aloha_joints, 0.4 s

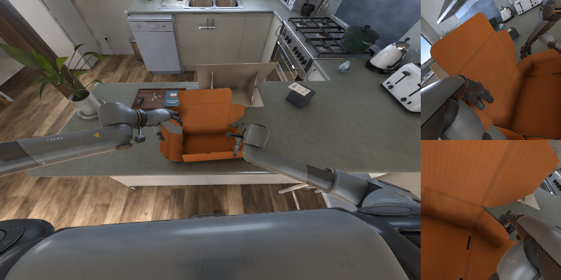R joints 13 54 -52 123 11 -71 88, 481 -159 57, -2 19 -98, 95 -30 -8, 96, tips 17 -37 106, 32 129 106, 6 131 108, -21 131 104. L joints 45 86 -70 133 50 -24 32, 488 141 171, 8 -16 -98, -69 71 -17, 83, tips 17 3 123, 28 -96 125, 6 -97 125, -17 -96 121. Torso joints 809. Base. Head -4 57. Camera 117 -3 651, 54 -4 -84, -7 -100 0
[0.779, 1.508, -1.222, 2.326, 0.878, -0.418, 0.554, 0.86, 0.017, 0.003, 0.123, 0.028, -0.096, 0.125, 0.006, -0.097, 0.125, -0.017, -0.096, 0.121, 0.235, 0.940, -0.899, 2.148, 0.184, -1.237, 1.536, 1.00, 0.017, -0.037, 0.106, 0.032, 0.129, 0.106, 0.006, 0.131, 0.108, -0.021, 0.131, 0.104, 0.809, 0.000, 0.000, 0.000, -0.065, 1.000]

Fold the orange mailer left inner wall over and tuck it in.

[0.976, 1.608, -1.360, 2.259, 1.701, -0.249, -0.270, 0.86, 0.017, 0.003, 0.123, 0.028, -0.096, 0.124, 0.006, -0.096, 0.125, -0.017, -0.097, 0.121, 0.222, 0.931, -0.919, 2.121, 0.121, -1.211, 1.551, 1.00, 0.014, -0.034, 0.108, 0.032, 0.129, 0.107, 0.006, 0.131, 0.107, -0.021, 0.131, 0.104, 0.809, 0.000, 0.000, 0.000, -0.065, 1.000]
